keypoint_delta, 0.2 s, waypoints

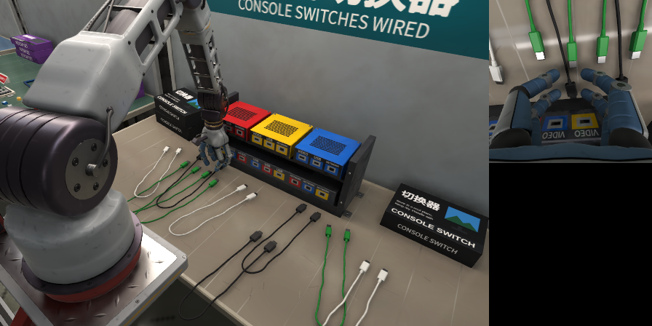R -90 644 871, 0 100 0, -75 0 66, 31, tips 18 -24 147, 18 23 147, -18 25 146, -18 -24 147. Base. Camera 1481, 1 59 80, 100 -2 0

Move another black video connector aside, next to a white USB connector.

R500502500504500498496500502t500500500i500500500m500500500r500501500 B500500500
